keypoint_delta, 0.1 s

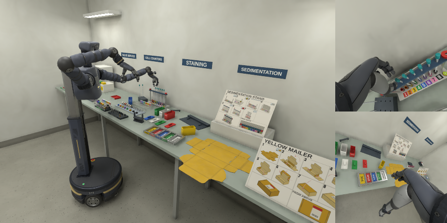R -276 281 1373, 0 100 0, 99 0 14, 96, tips 15 -12 123, 21 106 124, 4 106 125, -13 107 122, -28 104 102. L -139 519 2243, -1 100 -4, -69 -3 -73, 22, tips 15 -28 124, 24 -65 125, 6 -65 125, -10 -40 66, -21 -39 59. Base. Camera 777, 1 36 93, 100 -2 0

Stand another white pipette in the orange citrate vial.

R500500501t500500500 L477498523497500496503500503t500500500i500500500m500501500r500500499l500500500 B500500500
